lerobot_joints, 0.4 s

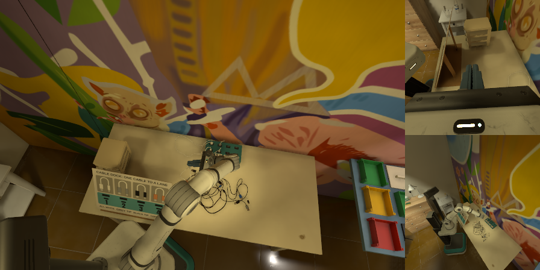R joints 5 35 95 46 92 40, 536 118 1065, -41 76 -50, 88 47 0, 1. Torso joints 511. Base. Camera 173 -166 2194, 41 26 -87, 62 -78 6
{"j1.pos": 5.3, "j2.pos": 35.1, "j3.pos": 94.9, "j4.pos": 46.3, "j5.pos": 92.3, "j6.pos": 40.1, "grip.pos": 1, "t1.pos": 510.7, "forward.pos": 0.0, "left.pos": 0.0, "turn_left.pos": 0.0}

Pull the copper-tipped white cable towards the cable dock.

{"j1.pos": 5.9, "j2.pos": 35.6, "j3.pos": 94.1, "j4.pos": 46.4, "j5.pos": 92.5, "j6.pos": 40.4, "grip.pos": 0, "t1.pos": 510.7, "forward.pos": 0.0, "left.pos": 0.0, "turn_left.pos": 0.0}
